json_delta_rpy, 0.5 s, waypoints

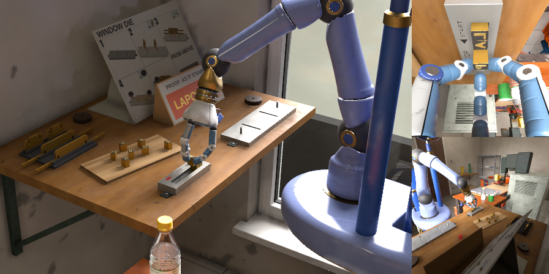R 378 301 62, -5 46 -89, -91 35 23, 16, tips 0 -17 146, 16 9 146, -11 6 144. Base. Camera -629 1480 911, 56 -69 -45, -77 -64 2

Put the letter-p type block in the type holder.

{"arm": {"position": {"x": 0.6, "y": 0.5, "z": -12.2}, "rotation": {"roll": -1.6, "pitch": -0.3, "yaw": -0.2}, "grip": 0.01, "thumb": {"thumb_x": 0.0, "thumb_y": 4.1, "thumb_z": -1.7}, "index": {"index_x": -3.9, "index_y": -4.8, "index_z": -2.3}, "middle": {"middle_x": -0.1, "middle_y": 0.6, "middle_z": -0.3}}, "base": {"forward": -0.2, "left": -0.2, "turn_left": 0.0}}
